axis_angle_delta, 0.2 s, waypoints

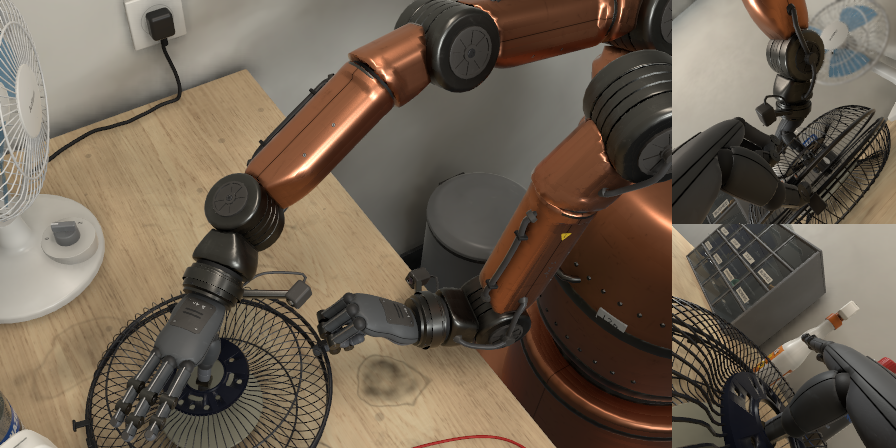R 776 -25 83, 43 32 -84, 68 51 54, 81, tips 13 -10 103, 22 121 81, 4 129 85, -14 122 82. L 615 -37 68, 85 -23 -47, -45 13 -88, 5, tips 13 -17 104, 17 -35 53, 4 -34 54, -9 -31 49. Camera 842 400 843, -33 -56 -76, -86 51 0

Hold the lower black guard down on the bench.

right position: -0.1 0.1 0.2; rotation: 0.37 -0.52 0.77 2.4; thumb: 0.0 0.3 0.1; index: -0.1 -0.5 0.4; middle: 0.0 -0.9 0.7; ring: 0.1 -1.0 0.8
left position: 0.0 0.0 -0.1; rotation: -0.92 -0.39 0.09 0.3; gripper: 0.6; thumb: 0.0 0.1 0.0; index: 0.0 0.1 0.0; middle: 0.0 0.0 0.1; ring: 0.0 0.1 0.1
